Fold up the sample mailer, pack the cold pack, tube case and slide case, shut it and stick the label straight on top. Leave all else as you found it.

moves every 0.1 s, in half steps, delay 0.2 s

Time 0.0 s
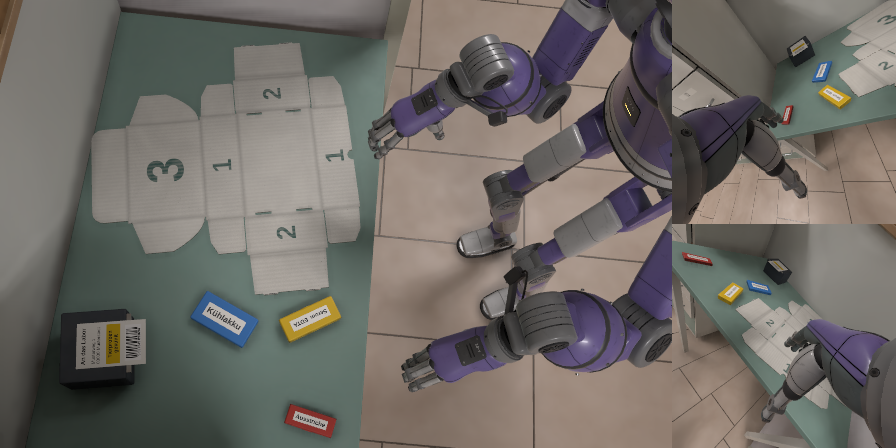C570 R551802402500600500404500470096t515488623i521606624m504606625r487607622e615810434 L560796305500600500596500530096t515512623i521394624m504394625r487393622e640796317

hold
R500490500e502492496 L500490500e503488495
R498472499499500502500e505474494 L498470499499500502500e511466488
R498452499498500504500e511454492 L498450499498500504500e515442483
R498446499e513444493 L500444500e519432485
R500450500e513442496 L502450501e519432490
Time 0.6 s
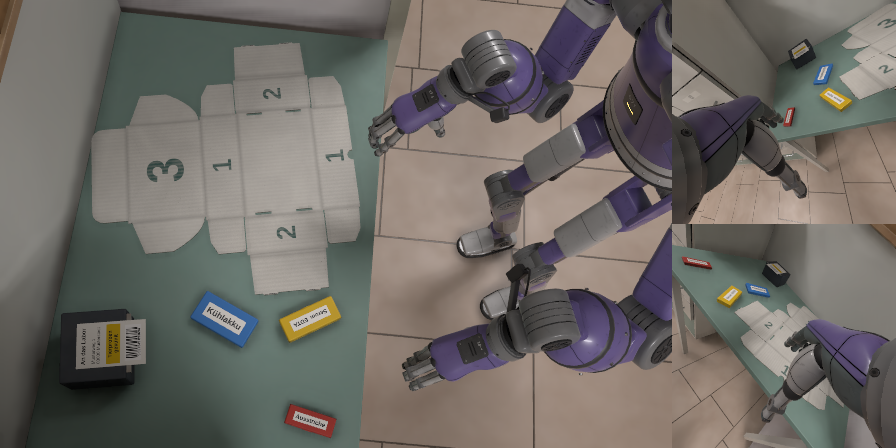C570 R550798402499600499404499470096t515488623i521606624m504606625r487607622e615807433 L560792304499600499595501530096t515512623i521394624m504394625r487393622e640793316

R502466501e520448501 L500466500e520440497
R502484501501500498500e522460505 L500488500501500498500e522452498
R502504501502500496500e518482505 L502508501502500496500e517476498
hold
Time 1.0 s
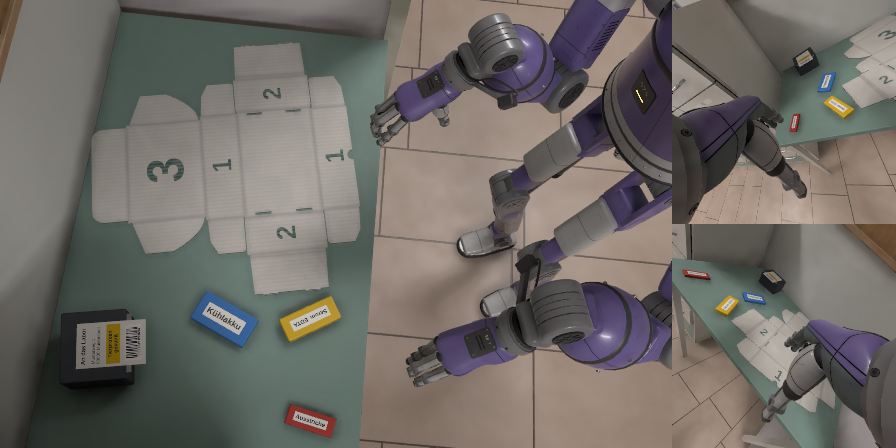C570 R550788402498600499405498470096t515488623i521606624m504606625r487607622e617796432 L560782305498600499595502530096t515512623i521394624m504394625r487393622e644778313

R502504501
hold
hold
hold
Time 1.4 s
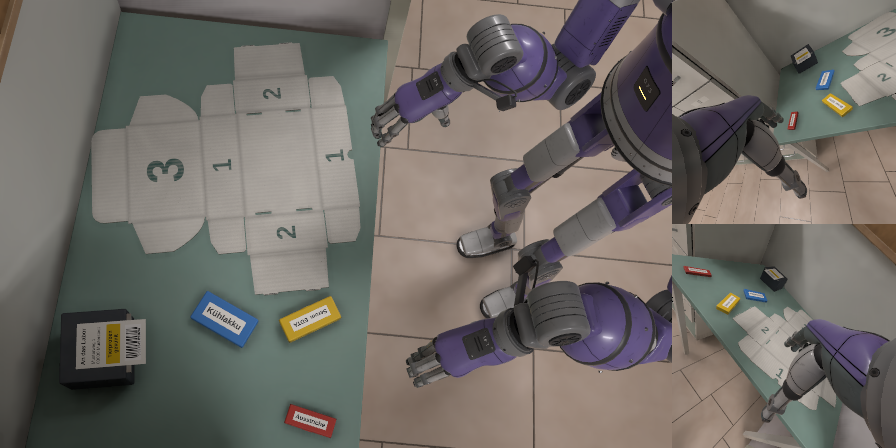C570 R551789402500600500404500470096t515488623i521606624m504606625r487607622e620794433 L560784305500600500596500530096t515512623i521394624m504394625r487393622e646775313

Re487502516
hold
Re488502514
hold
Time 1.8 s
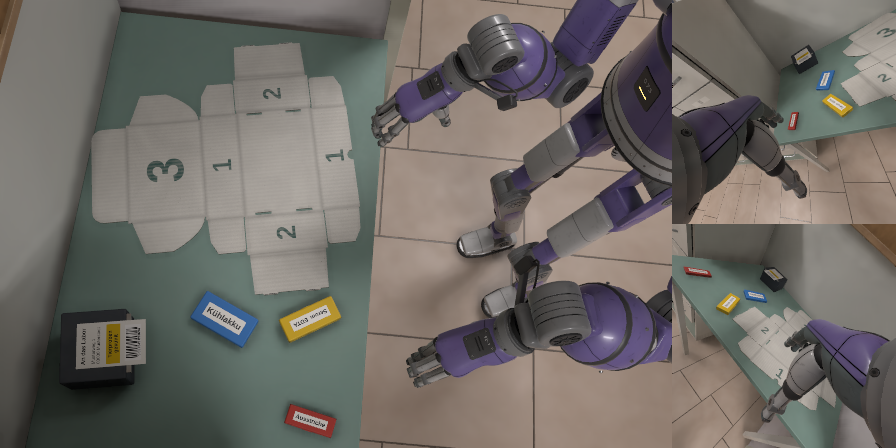C570 R551789402500600500404500470096t515488623i521606624m504606625r487607622e619794434 L560784305500600500595500530096t515512623i521394624m504394625r487393622e646775313

hold
hold
B503502494
B509508481
B517515464
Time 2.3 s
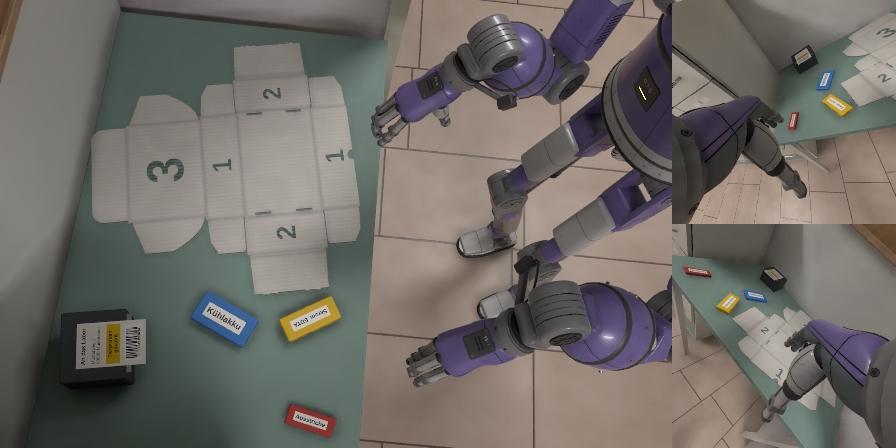C570 R551789402500600500404500470096t515488623i521606624m504606625r487607622e618794436 L560783305500600500595500530096t515512623i521394624m504394625r487393622e646775313

B524521449
B529525439
B532527433
B533527431
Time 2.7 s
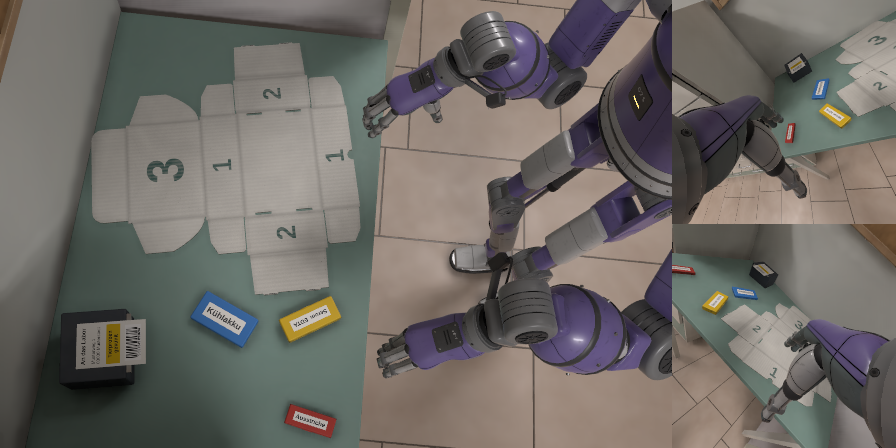C570 R546789405500600500402500480096t515488623i521606624m504606625r487607622e615794432 L546783307500600500598500521096t515512623i521394624m504394625r487393622e632775307

B532526434
B528523442
B521518456
B513511472
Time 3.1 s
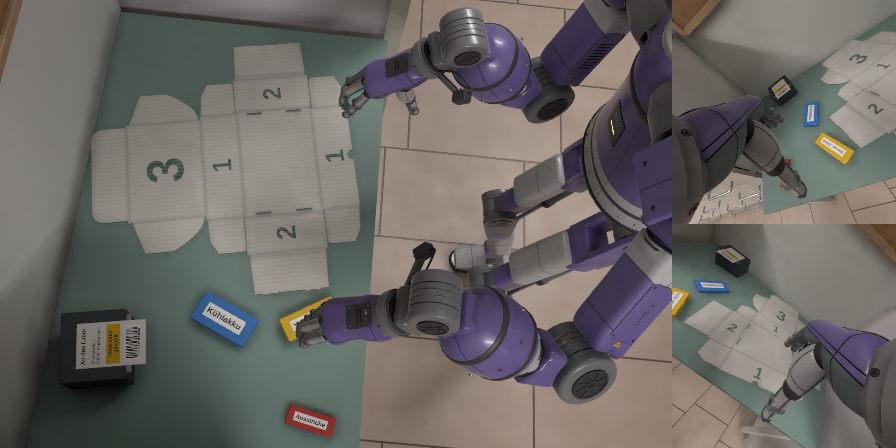C570 R535789412500600500400500499096t515488623i521606624m504606625r487607622e609794425 L516783316500600500600500501096t515512623i521394624m504394625r487393622e601775300

hold
hold
hold
hold
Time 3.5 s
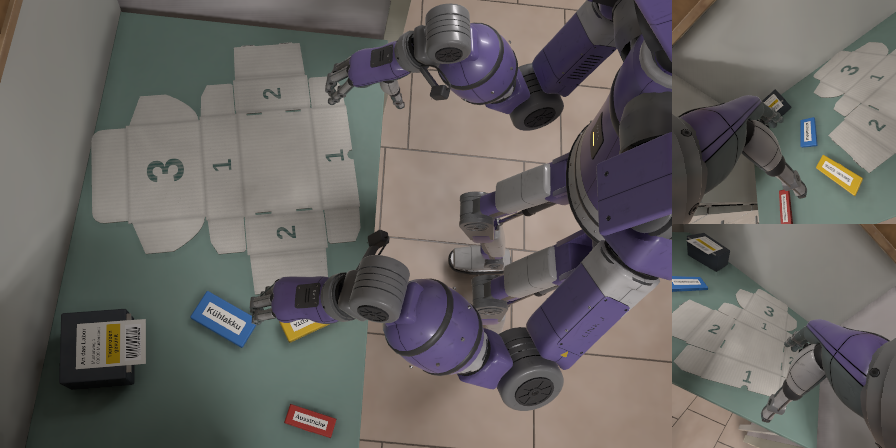C570 R531789416500600500400500508096t515488623i521606624m504606625r487607622e606794422 L503784322500600500600500492096t515512623i521394624m504394625r487393622e586775298

hold
hold
hold
R495502506 L496504507498500499500m500501500r500501500
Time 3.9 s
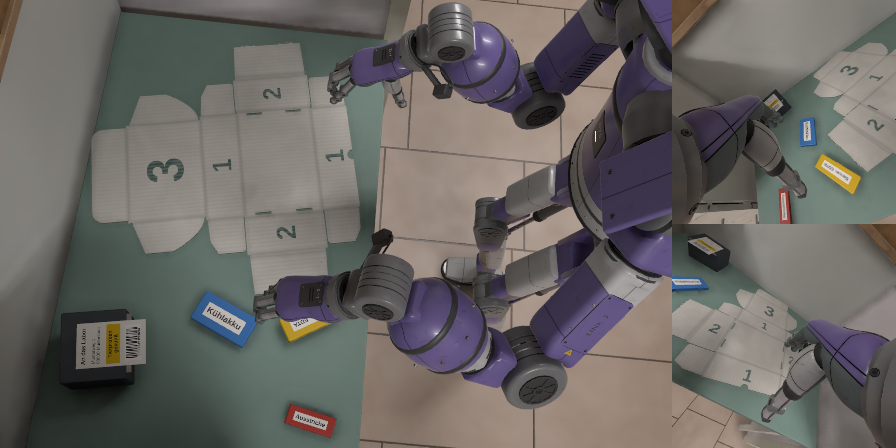C570 R531789416500600500400500508096t515488623i521606624m504606625r487607622e606794423 L504783322500600500600500492096t515512623i521394624m504394625r487393622e587775298

R460514529505496496500e465496558 L474530536495494493500t500494501i500506501m500506500r500506500
R424526555506490492500e435484613 L452556570490488486500t500489501i500511501m500512500r500512500
R404532576508488489500e424470637 L439570592486486484500t500488501i500512501m500512500r500512500
R403530578507490490500e430454630 L438568594485486485500t500487500i500512500m500512500r500512500
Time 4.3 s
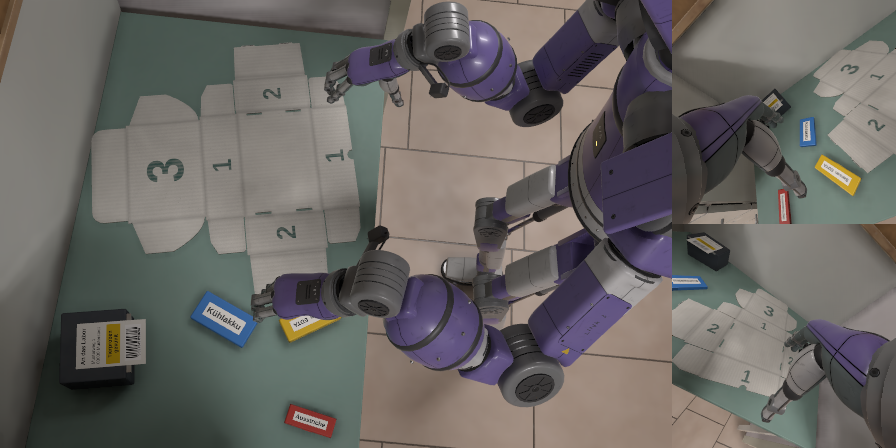C570 R529790418501600502400501507096t515488623i521606624m504606625r487607622e603794427 L502786325502600499600498494096t515511623i521396625m504396625r487395622e584776301

R403530578507490490500e435442615 L439572592486486484500t500488500i500511500m500512500r500512500
R406530577507490490500e442442573 L440572584487486486500t500488500i500511500m500512500r500512500
R404532576507490490500e444444538 L451588567489488490500t500487500i500511500m500512500r500512500
R405534574507488490500 L465604545492492494500t500496500i500502500m500501500r500505500
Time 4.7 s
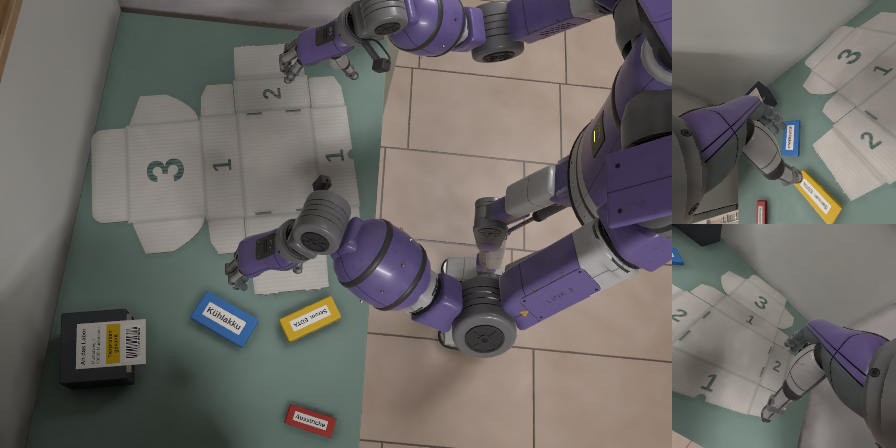C570 R509797433509599508400509499096t515488623i521606624m504606625r487607622e588785453 L489801344515598490599485505068t515495624i521412626m504411625r488411622e570774319

R407530571509488491500 L481614519t501485498i500508499m500503499r500504500
R413530567508490493500 L493614505500500500500t500499500i500504500m500504500r500503500
R426552556507492495500 L501594498t500498500m500505500
R445580537505494498500 L503558499t499500500i500501500m500500501
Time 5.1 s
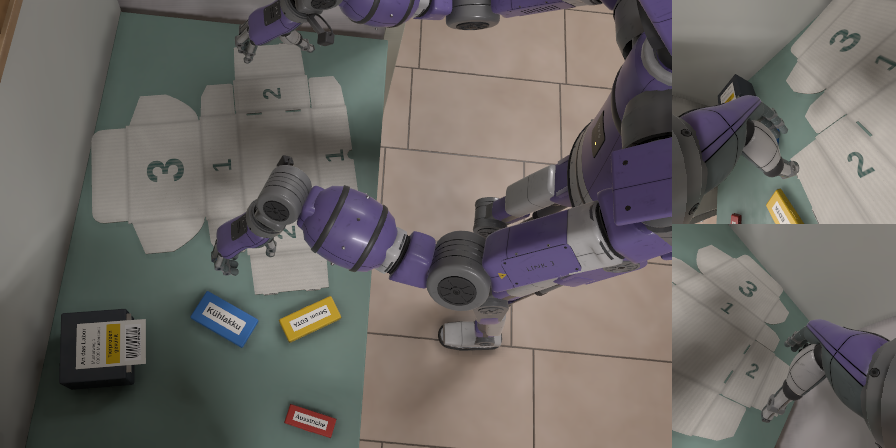C570 R489804449516598515402518492096t515488623i521606624m504606625r487607622e575772458 L482821354523596485597479512048t515483624i521421625m504419625r488421622e564772334

R470590518 L503528499t501484497i500509498m500502499
R487584507502498501500 L503510499t500501500i500501500m500501500
R496582500 Li500498501
R498568499 Li500495501
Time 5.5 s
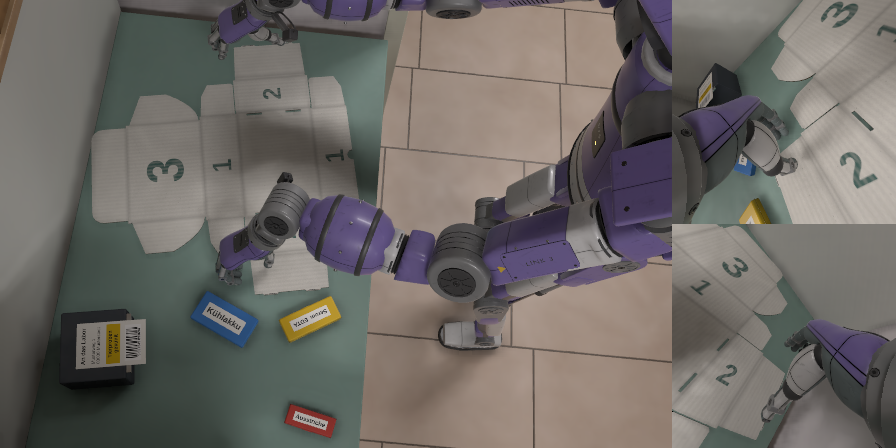C570 R477817458519596519403521489096t515488623i521606624m504606625r487607622e565760454 L482834354522596485597479512037t515477624i521427625m504423625r488424622e565773337

R504548500 Li500496500
R510528498 L505502498i500496500
R520514497500502500500 L514502498500502500500i500496500
R531504496500504500500e557586541 L520502497500504500500
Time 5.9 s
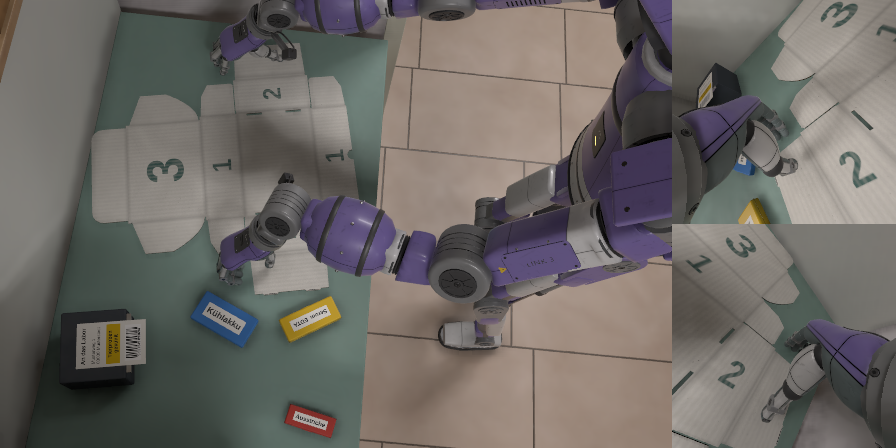C570 R477831458519596519403521488096t515488623i521606624m504606625r487607622e560753448 L482835354522596485597480512040t515481624i521427625m504424625r488424622e565773337

R537500494499506502500e555570538 L522502498499504497500
R538502493500504500500e547552527 L522502498499504497500
R544500494500506500500e548546525 L527504496500506500500i500500501
R565500491500508500500e567558531 L539504493500508500500i500501501
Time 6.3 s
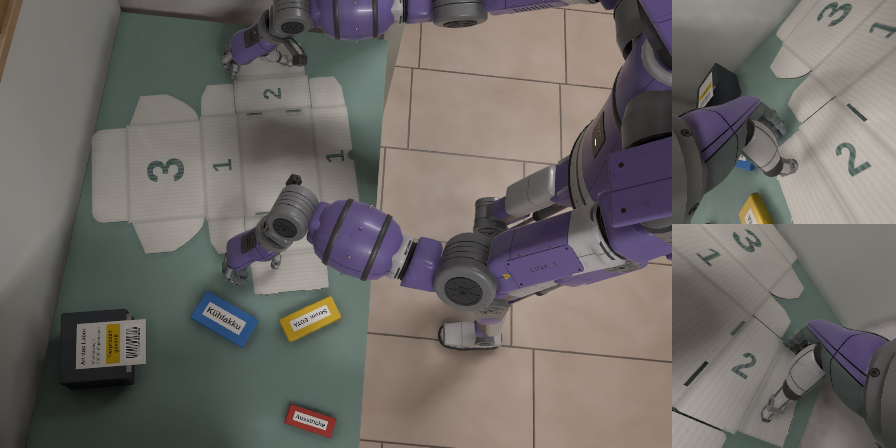C570 R483833457519596519403521491096t515488623i521606624m504606625r487607622e570768454 L485834353521596485597480509043t515482624i521423625m504424625r488424622e568776335

R586500486500510500500 L553504494501510498500
R595502486501512498500 L561504496499512497500i501503500
R593500485499512497500 L559504495499512497500
R593500485499512497500i501499501 L557504494499512497500
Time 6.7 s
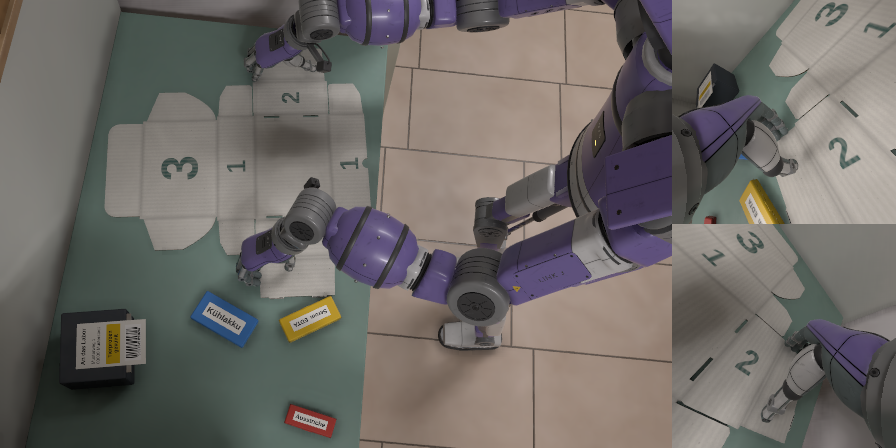C570 R496833455519597518402520496096t515488623i521607624m504607625r487607622e584780460 L492834353520597484598481504043t515482624i521423626m504424625r488424622e575781329

R593500485499512497500 L555504495499512497500i500502500
R592502487501512498500 L556504496501512498500
R593502485501512498500 L559504495501512498500
R593502485499512497500 L557504494499512497500
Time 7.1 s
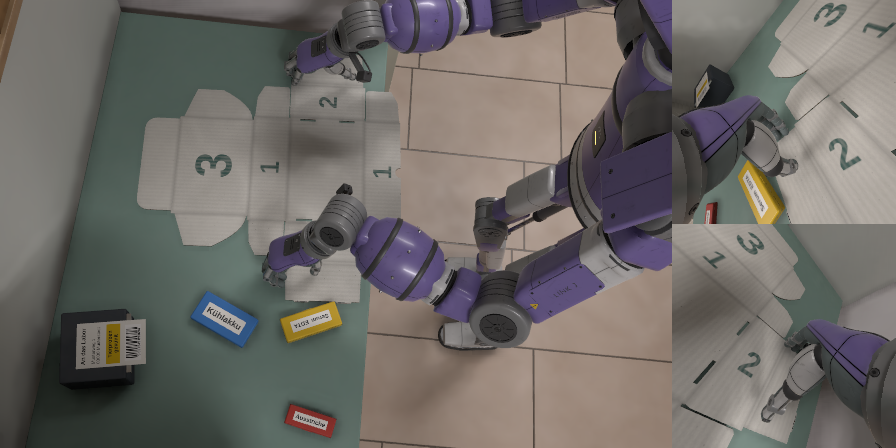C570 R516833452521596516402520505096t515488623i521605625m504607625r487607622e601788464 L504834352518597481598480496042t515482624i521425626m504424625r488424622e584786322

R579502487499510497500 L547502495499510497500i500501499
R542502493i500502499 L528502499
R512502499 L509502500
Ri500503499 Li500499500
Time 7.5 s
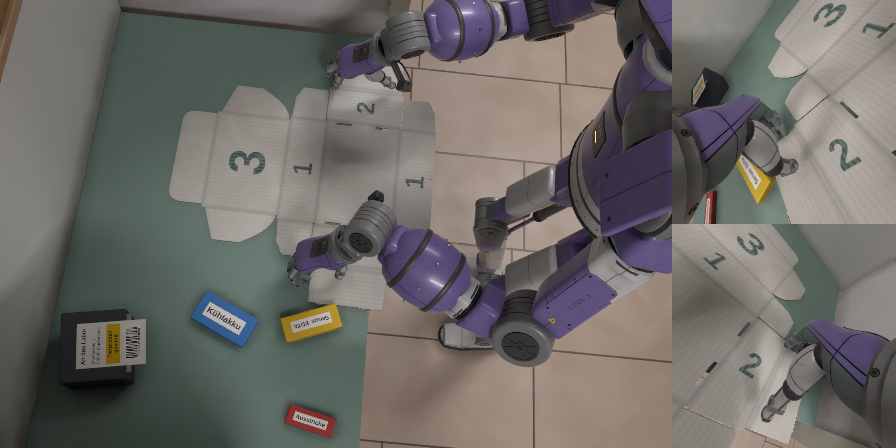C570 R535833449522597514403520513096t515488623i521604625m504607625r487607622e617793466 L515834351517597480597480488041t515482624i521426626m504424625r488424622e593788315

hold
R504492493498494499500i501505498 L489492503504508505500
R513470475496478498500 L464468513515524519500
R528456456494462495500i500501500 L447450520525538531500e498482461
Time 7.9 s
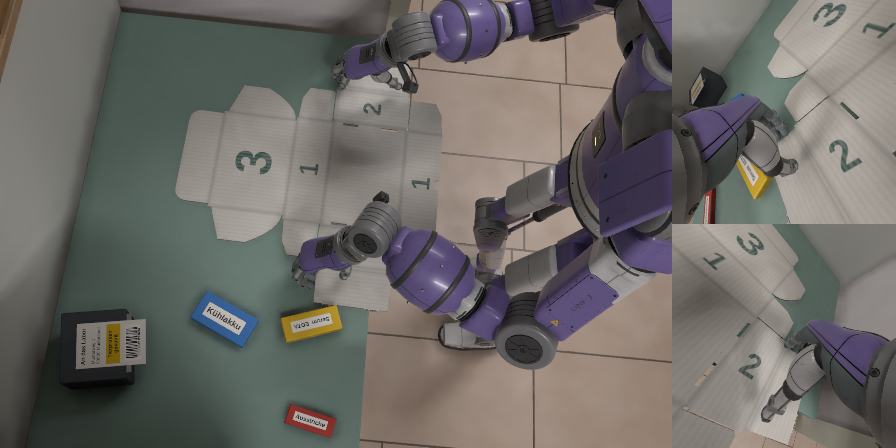C570 R537833449522596514403520513096t515488623i521604625m504607625r487607622e618793466 L516835351517596480597480487041t515482624i521426625m504424625r488424622e593789315

R539470442492450494500 L453460521530542534500e509482453
R549490436490444493500i500501500 L467478516532542535500e519484451
R554498431489442494500 L477492513534544534500
R549498436489444494500 L485500508535540532500
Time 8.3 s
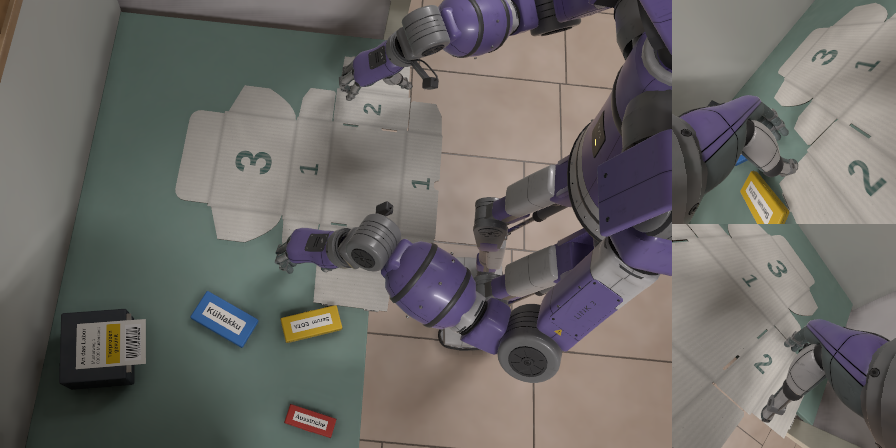C570 R542826441521596516403523489096t515488623i521606624m504607625r487607622e620792469 L507827355496600493593501463042t515482624i521425625m504424625r488424622e593786308

R540498444492452494500 L487504504530534529500
R535500455494460495500 L489504503524528524500e494478472
R534500457493464496500 L488504501523526521500e497494494
R535500455494464495500 L492508498524524519500e507518522
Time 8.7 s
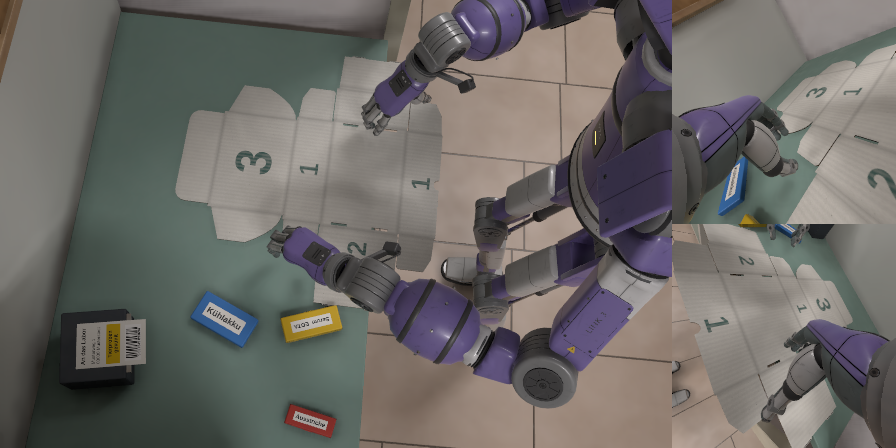C570 R552826428518597518417525451096t515488623i521604625m504607625r487607622e622791473 L502826358476595519575531442042t515482624i521425625m504424625r488424622e596781298

R534502452496464495500 L496508498527524518500e513538549
R534504452497464496500 L498508499527524517500e506542566
R536516449500464496500 L500518500529526517500
R536530444502464496500 L498526499530526520500
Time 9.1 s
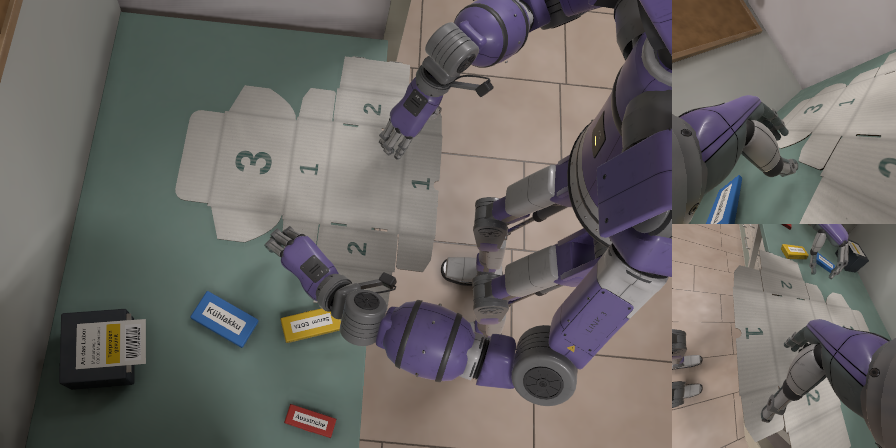C570 R559826418516597519434525429096t515488623i521604625m504607625r487607622e622791473 L500827358468586540559551437042t515482624i521425625m504424625r488424622e597784302

R533540450504468497500 L498524499528522519500
R519542472503482499500 L499512502517514511500
R507538490 L502504510
R503526499 L505502534
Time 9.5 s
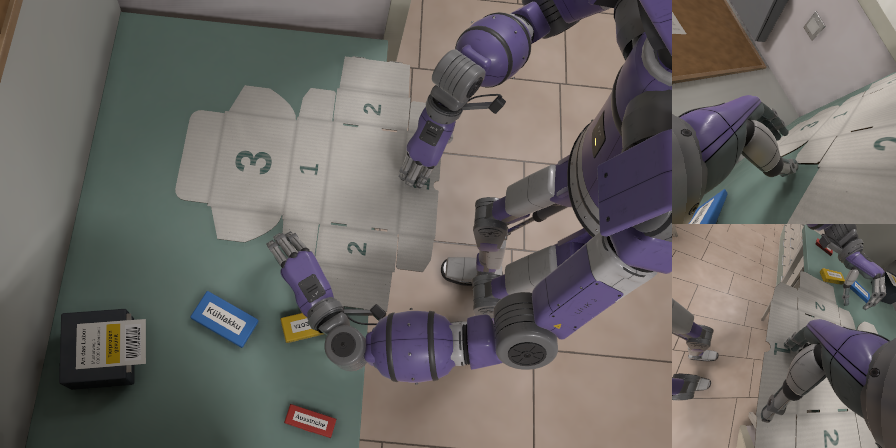C570 R567831408513596524455528415096t515488623i521604625m504606625r487607622e620792469 L500831359466570563539572442042t515482624i521425625m504424625r488424622e590787316

R493502501497498501500 L508502549
R468470501491490504500 L506502537
R436452503486480510500
R409462502479470514500
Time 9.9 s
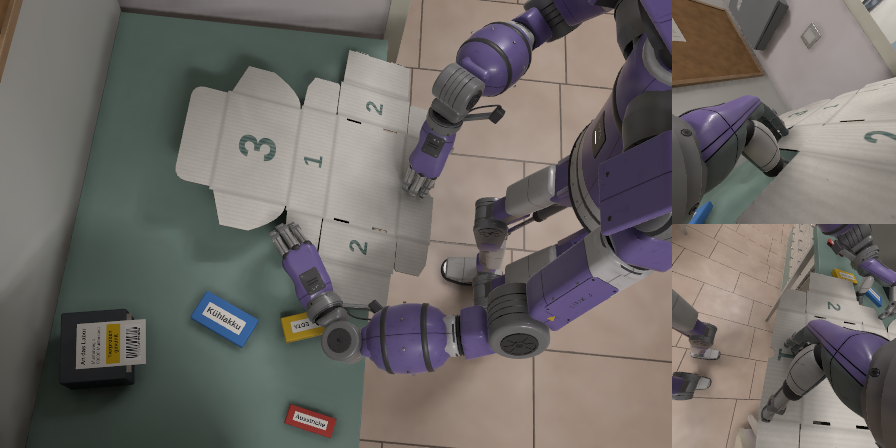C570 R567836406512596524458527413096t515488623i521604625m504606625r488606622e621793468 L501831365467568566537573443042t515482624i521425625m504424625r488424622e589788319

R394490504476466517500
R401518505476468517500
R419534503481474515500
R457534500489486508500
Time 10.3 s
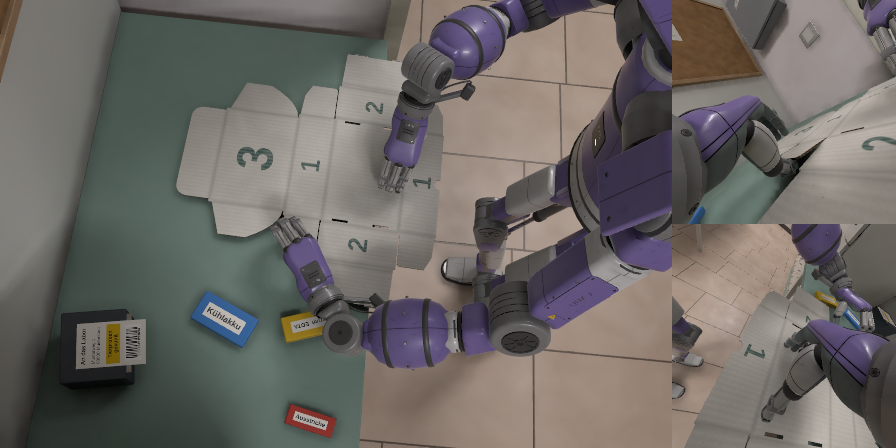C570 R550830406499599512474511404096t515488623i521604625m504606625r488607622e610789471 L501831367467568566537573443042t515482624i521425625m504424625r488424622e589789320

R487530500 Lt500499501
R500526500
R504528502 L500498500
Lt500498500
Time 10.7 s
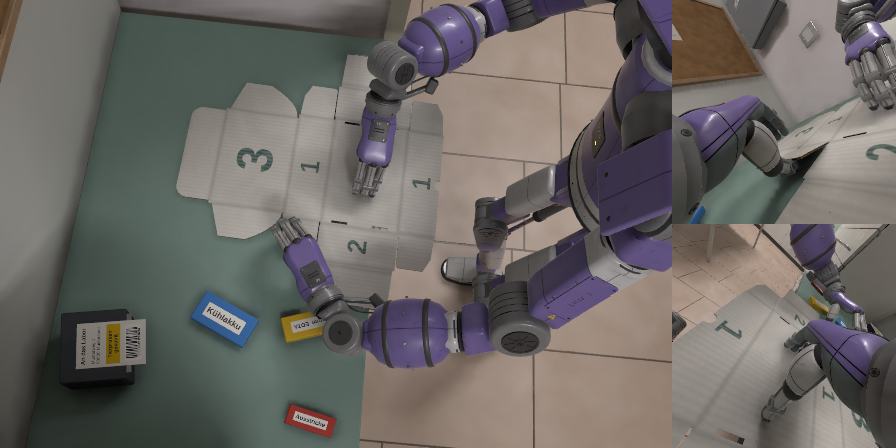C570 R538836406492600501486500401096t515488623i521604625m505606625r488607622e604788469 L501831367467568565537573443042t515482624i521425625m504424625r488424622e589789319

Ri500502499
R504524502i500503499m499502502
Lt501498499
Ri499504498
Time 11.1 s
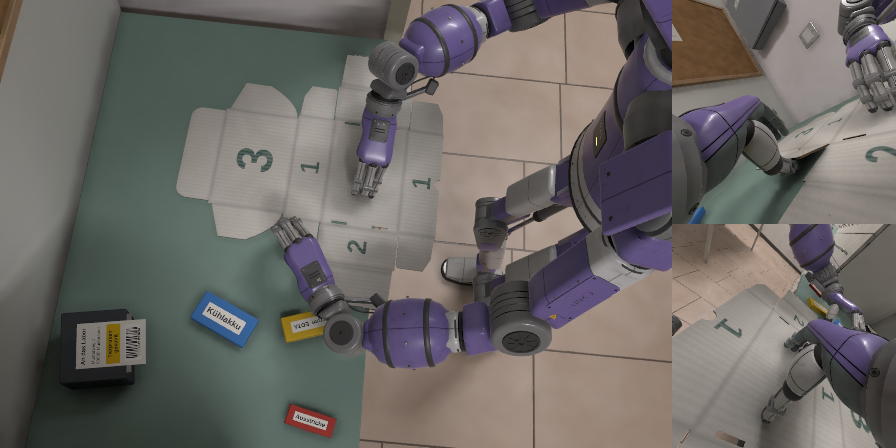C570 R538836405490600499486498401096t515487623i521604625m505605624r488607622e605788469 L501831367467568566537573443042t514482625i521425625m504424625r488424622e589788320

Rt501502501m498503502
Ri500501500 L494500499
Rt501503501i501501500m498504502
Rm498505502 Lt501500500
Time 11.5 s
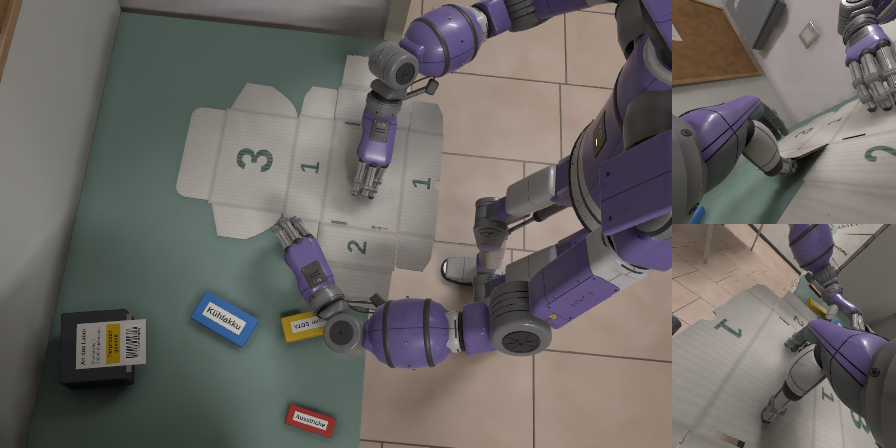C570 R538836405490600499486497401096t515486622i520605624m505604625r488607622e605788469 L501831367467568566537573443041t514481624i521425625m504424625r488424622e589789319

Rt501503501
hold
Rt501503501m498505501 Lm500501500r500501500
R504528502 L497494505492504498500t500501500i500504500m500505500r500505500
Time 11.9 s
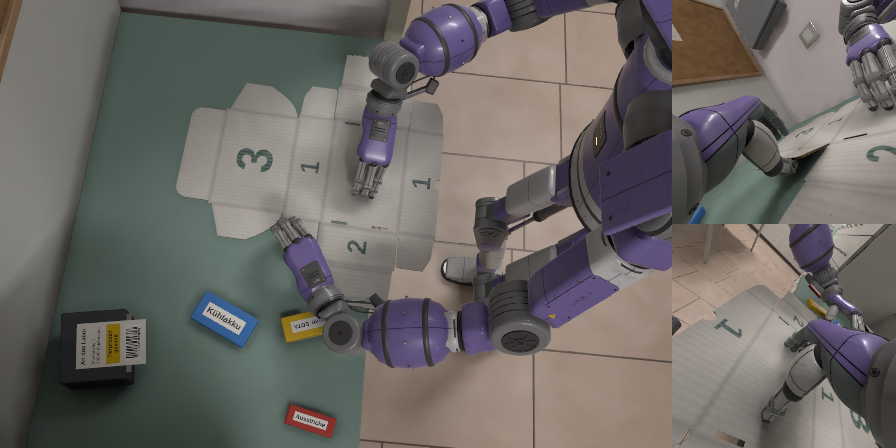C570 R538836406490599498486497401096t515487623i521606624m505605626r488607622e605788469 L501831367467568566537573443041t515481624i521425625m504424625r488424622e589788320

R504530502m497506500 L495488513480514492500r500505500
R504530502506502497500 L495484518474518489500m500505500r500505500
L495482518472518488500i500503500m500505500r500505500
Rt502504502m498505500 L497482519473518491500i500503500m500505500r500505500
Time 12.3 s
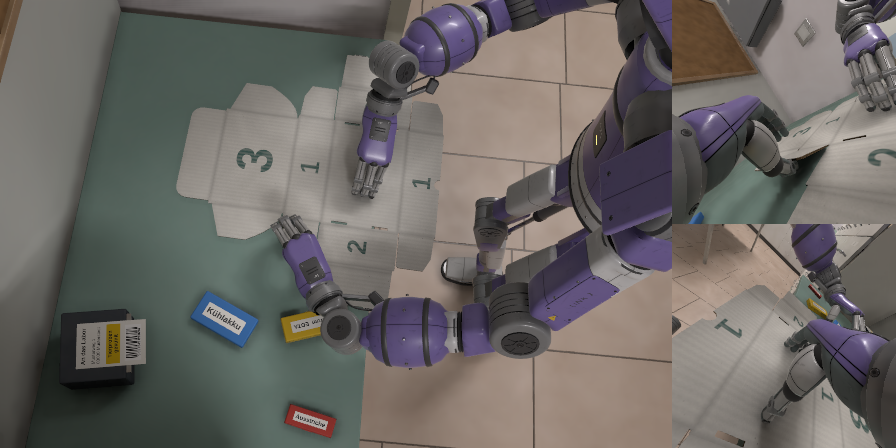C570 R538836406490599498486497401096t515487623i521605624m505605626r488607622e605788469 L501830368472573562536568436039t515483624i521428625m504428625r488428622e588787318

R503528504507500495500t502505502 L499482520472518492500i500503500m500505500r500505500
L499484520471518494500i500503500m500505500r500505500
Rt502505502 L501486521471518496500t500499500i500503500m500505500r500505500
L500488522471518496500i500503500m500505500r500505500
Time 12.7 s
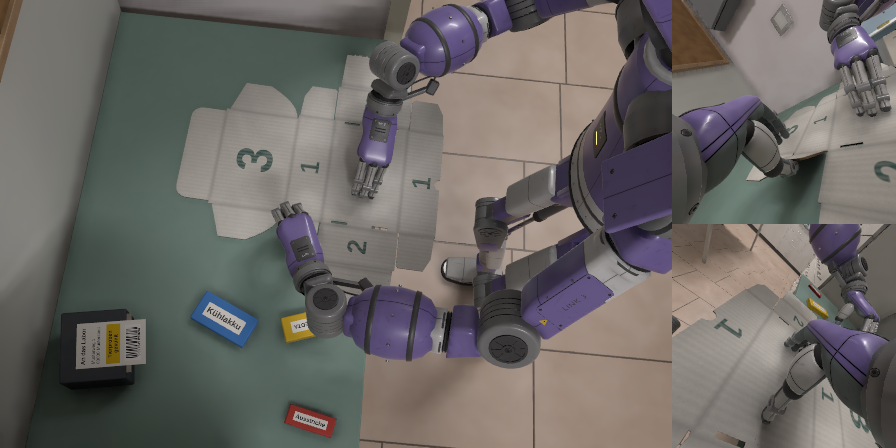C570 R538836405490599498486497401096t515487623i521605624m503608625r488607622e605788469 L501827371485586549531551420035t515484624i521432625m504434625r488434622e582782314

Rm499503501 L500490525471520496500i500503500m500505500r500505500
L502492526471520499500i500503501m500505500r500505500
L502494526470522500500i500503501m500505500r500505500
Rm499502501 L502496526468522501500i500504500m500505500r500505500
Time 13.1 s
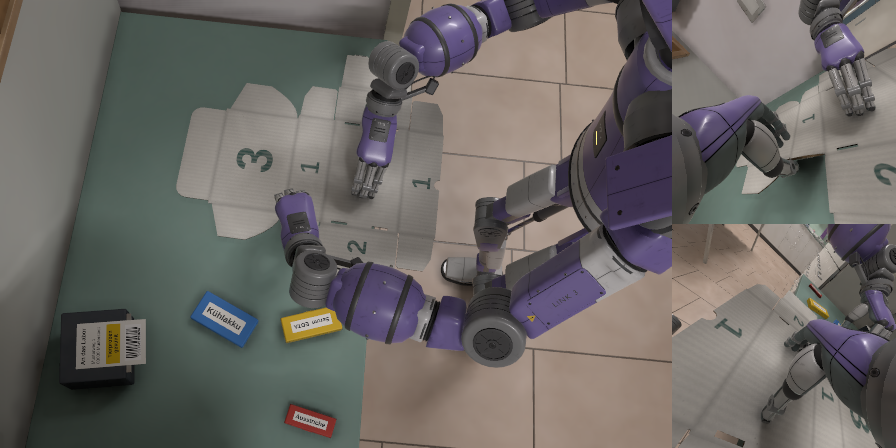C570 R538836406490599498486497401096t515487623i521605624m503608625r488607622e605788469 L502825376493595531520531407031t515484624i521435625m504440625r488440622e575777314

L504498527467520503500i500507500m500505500r500505500
L505500530464520504500i500506500m500505500r500505500e466474525
Rm499501501 L506504528461520505500i500506500e465472532
Rt502506502 L504504518466516505500i500507500
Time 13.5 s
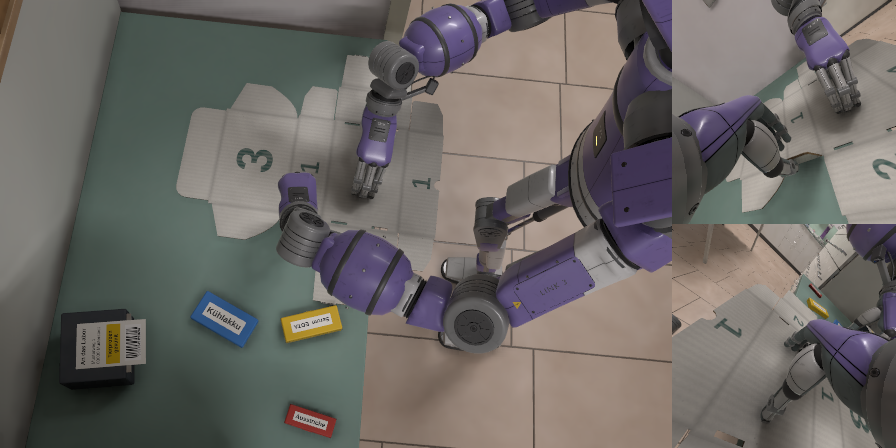C570 R538836406490599498486497401096t515487623i521605624m504608625r488607622e605788469 L504824380495599509505509401026t515484624i521440626m504446626r488446622e568772318

L502502505474512502500t500492499i500502499m500501499r500504500
Rt501506502 L499502497477510501500t500487499i500504498m500502499
Rm499500501 L498500495478508502500t501482497i500506496m500503498
L499500497486506502500t501482496i499507497m500504498
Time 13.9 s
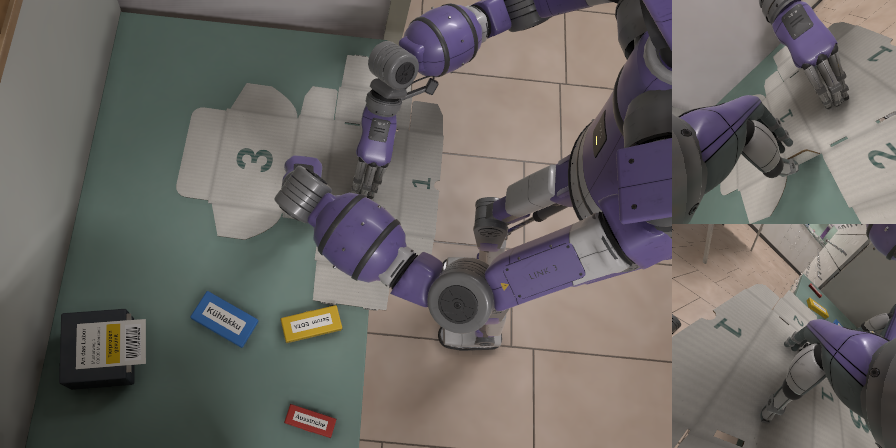C570 R538836406490599499486497401096t515487623i521605624m504608625r488607622e605788469 L505824383492599485493485401019t515483624i521447626m504450625r487450622e563767324

Lt501488497i499505498
Rm499499501 Lt501489498i499506499m500506499
Li500506499r500501499
Lt501489497i500507498m501506498
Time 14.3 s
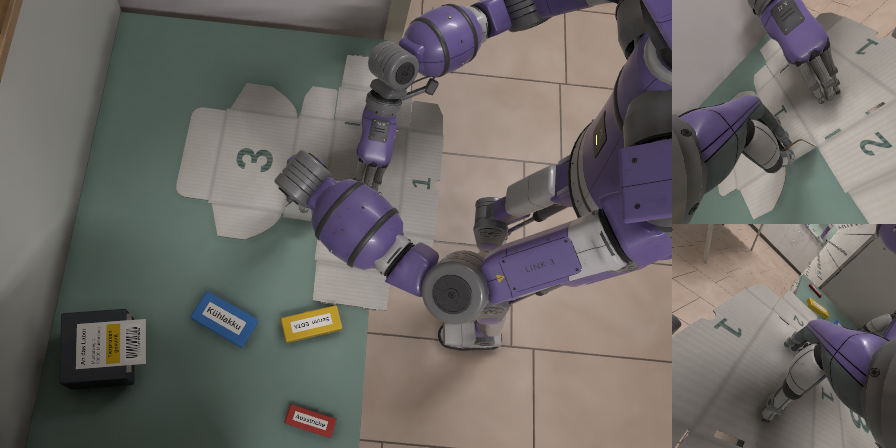C570 R538836406490599499486497401096t515487623i521605624m504608625r488607622e605788469 L505824382489596475489474404000t516468622i520453623m504452624r487453622e561766326

Rt501507502 Lt501486496i500508497
Ri499501500m499498502 L498504499
L498506499
hold
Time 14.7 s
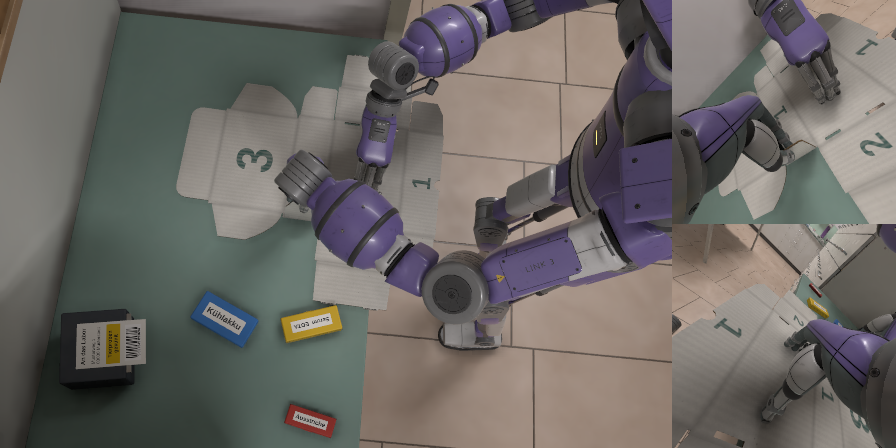C570 R538836405490599499486497401096t515487623i521605624m504608625r488607622e605788469 L505824382490596475489474404000t515468623i521455624m504454625r487454621e561766326

hold
Rt501508502m499497502
L501506498498498499500
R505530503 L516500499495490502500
L536496501493482505500
R505532503t501509503m500496502 L546496502495474506500
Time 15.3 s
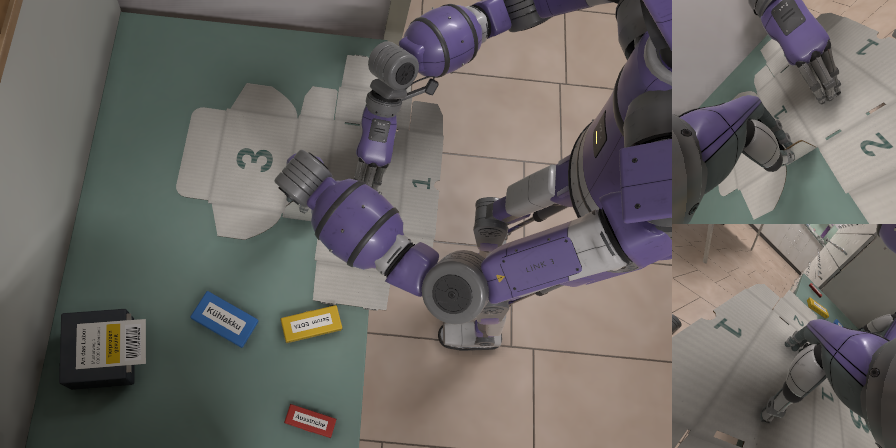C570 R538836405490599499486497401096t515487622i521606624m504608625r488607622e605788469 L505824382490596475489474404000t515468623i521455624m504454625r487454621e561766326

L552500500497470505500t503485495m500504498r501502499
Rt501510503 L550506499503466506500
Rm499496503 L548512498510466507500t507484495i499505498
L542518497516468508500
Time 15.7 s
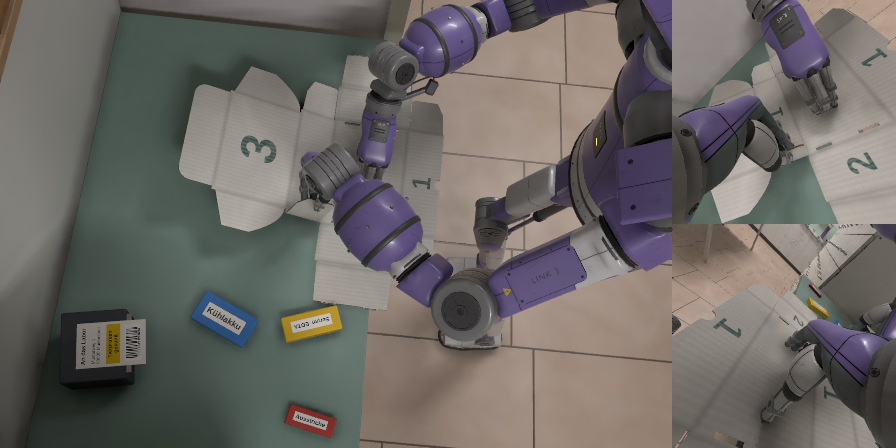C570 R538836405490599499486497401096t515486623i521606624m504607625r488607622e605788469 L513822383489595470507471405000t512469623i521456623m504454625r487453621e565769319

Rt501510503 L538524497520470510500t508483495r500502499
Rt501511503 L531528496523474512500
L528532494527476514500
L520534492524484510500t509483495
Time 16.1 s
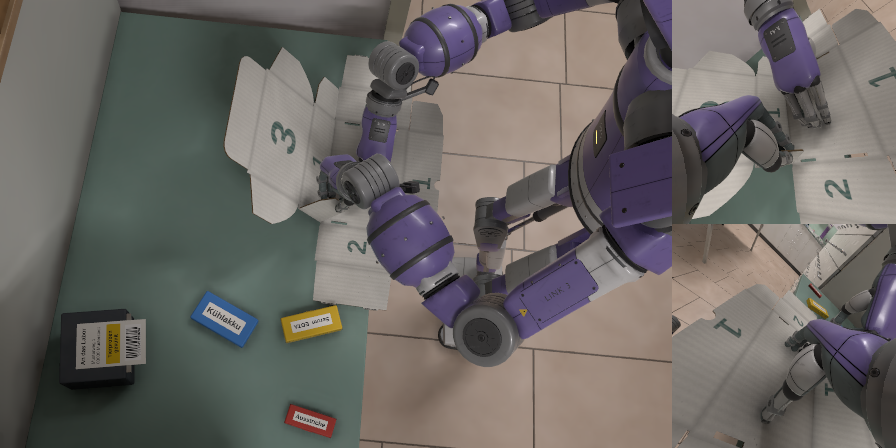C570 R538836405490599498486497401096t515487623i521606624m504607625r488607622e605788469 L522824383488597477530482406000t512469623i521457623m504454625r488452622e575775311

Rt501511503 L511538492519492507500
Rm500495502 L504542493517496507500
L500544491517496507500
L497542489512496504500
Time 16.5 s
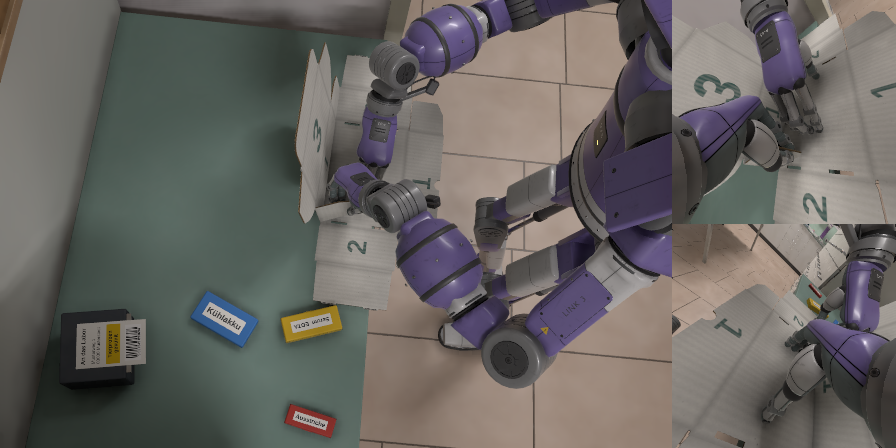C570 R538836405490599498486497401096t515487623i521606624m504608625r488607622e605788469 L526829384481598492540500408000t514469624i521457623m504454625r487451622e586780305

Rm500494502 L498544490
R504532502507500495500 L499538493
Rt502512503 L499528493t504485495
Lt500486496r501503499
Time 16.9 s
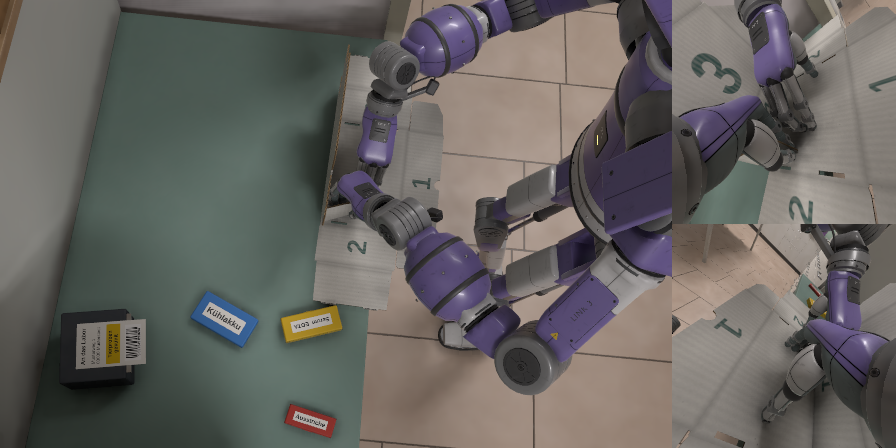C570 R538836405490599499485497401096t515487623i521606624m504607625r488607622e605788469 L526835384477597500541510409000t517468623i521456623m504453625r487451622e591781303

Rm500494503
hold
Rt502513503m501493503
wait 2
Rt502514504
hold
Rt502515504m500492503
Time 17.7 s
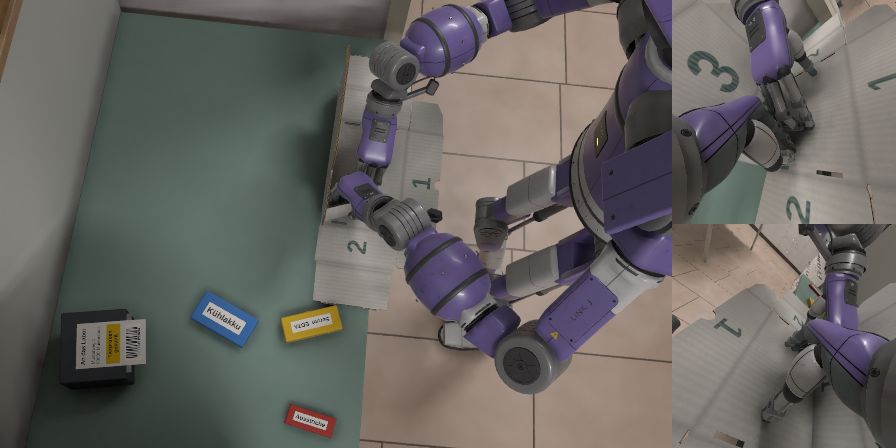C570 R538836405489599499486497401096t515487623i521606624m504607625r488607622e605788469 L526835384477597500541510410000t516468623i521456623m504453625r487451622e591782303

hold
Re490492511 Lt500489497i499504498m501504498r500503499
Re478478529 Lt500491498i499503499
Re471468534 Lt500492498
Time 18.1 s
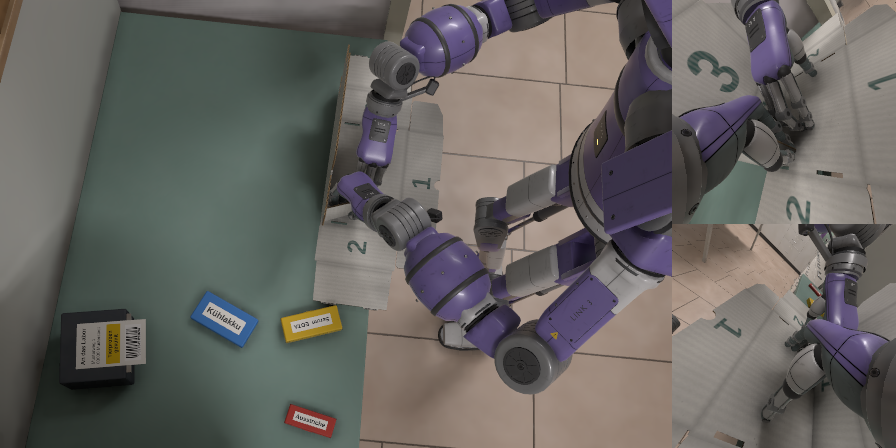C570 R538836405489599499486497401096t515488623i521606624m504607625r488607622e605788469 L526835384477597500541510410000t516468623i521456623m504453625r487451622e591782303

Rm500492502e468466531 Li499502499
Re468466526 Lt500493499m500503499
Rm500491502e468466522
R507526504505502494500t501512503i500493501m500492501r500497500e473466522
